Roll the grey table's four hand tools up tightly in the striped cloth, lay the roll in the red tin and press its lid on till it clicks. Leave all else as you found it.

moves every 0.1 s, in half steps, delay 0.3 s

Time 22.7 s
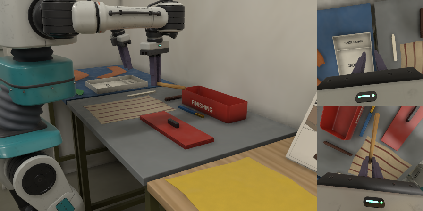C518 R498581560500600498435499424013e512512487 L464578638520597513553500415032e377499620

R459540541503522500500
R479548522503512500500
R491554508503506500500
R498556503
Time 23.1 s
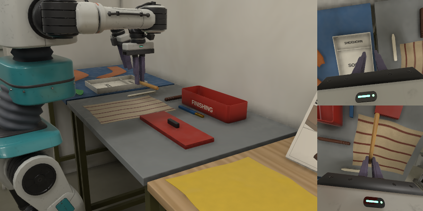C518 R481584576501600498415499448013e499514505 L464578638520597513553500415032e377499620

R500556500500500500500
R501556498
R500550500
R501544498500500500510
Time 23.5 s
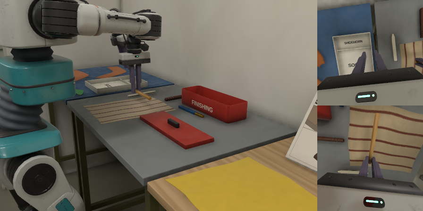C518 R478596579501600499412500453013e496520507 L465578638520597513553500415032e377499620

R500526500500500500507
hold
hold
hold
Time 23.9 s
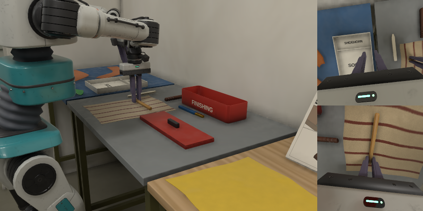C518 R478605579501600499412500453013e494525508 L464578638520597513553500415032e377499620

hold
hold
hold
hold
hold
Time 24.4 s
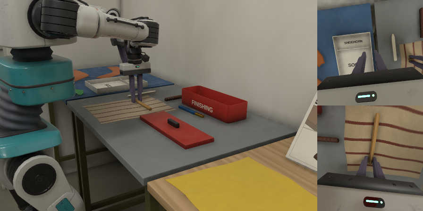C518 R478605579501600499412500453020e494525508 L464578638520597513553500415032e377499620

L502502504
hold
L503504502
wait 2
R498494496
R502464494 L504502498
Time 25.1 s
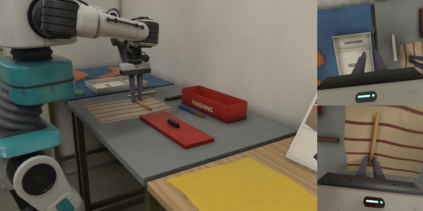C518 R478605579501600499412500453020e494525508 L465578638520597513553500415032e378499620

R519430484 L520504483
R538418469500500500511 L538506463
R565440451500498500500 L561514443
R585468434500496500500 L577520431
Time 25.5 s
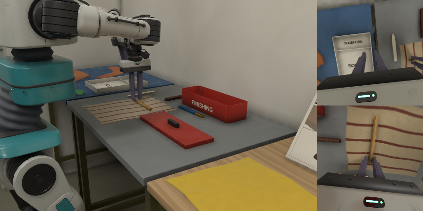C518 R479600578501600499412500453020e495523507 L465579638520597513553500415032e378499620

R593480427 L584520425
R594482428499498502500 L583518423
R593482427499496502500 L583518423
R593482427500496500500 L584520425e584510448
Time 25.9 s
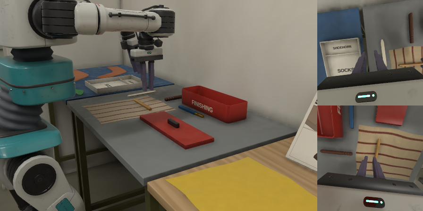C518 R494589567501600499412501452026e506516496 L480582625520597513553500415032e391500617

R594482428 L585520424
R594482428500498500500 L583518423
R594480428500496500500 L582518424
R590482430 L580518427
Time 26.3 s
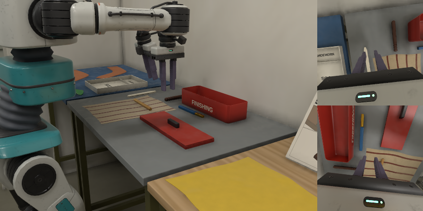C518 R515585551501600500414500450031e516513478 L499586609520597513553500415032e410503608

R573486443499498502500 L566516439
R551490459 L547510458
R526494479498498499500 L524504481
R509498494
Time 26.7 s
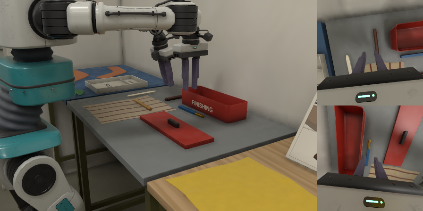C518 R536580536500600500415500448031e520511463 L517590592520597512553500415032e428509591

hold
hold
hold
hold
